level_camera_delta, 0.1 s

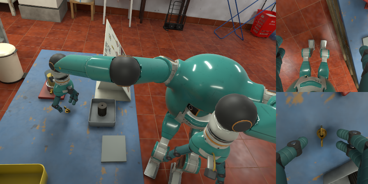R -238 657 584, -1 100 0, 52 0 85, 49, tips 0 -33 145, 12 33 147, -12 32 146. L 223 470 233, 0 100 0, -94 0 33, 126, tips 0 75 145, 12 -74 147, -12 -74 147. Base. Camera 1479, 10 67 74, 99 -15 0

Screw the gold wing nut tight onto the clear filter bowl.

R500506500500500500492t500504500i500495500m500495500 B500500500
